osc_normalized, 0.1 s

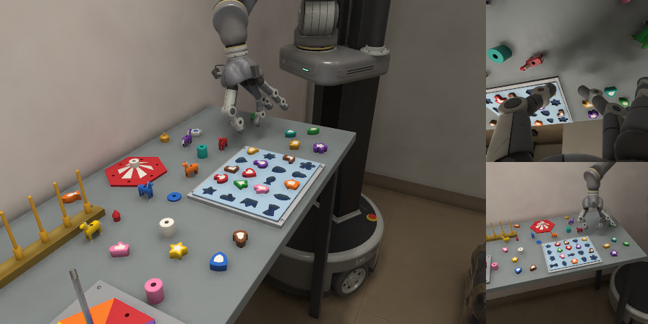R 446 213 871, -6 21 -98, -96 -29 0, 40, tips 0 -33 176, 30 123 158, 0 31 178, -30 123 158. Base. Camera 910 1042 1278, -41 -77 -49, -88 48 -2

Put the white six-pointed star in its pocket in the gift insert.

[0.021, -0.137, 0.000, -0.042, -0.013, -0.019, 0.47, 0.000, 0.000, 0.000, 0.000, 0.000, 0.000, 0.000, 0.000, 0.000, 0.000, 0.000, 0.000, 0.000, 0.000, 0.000]
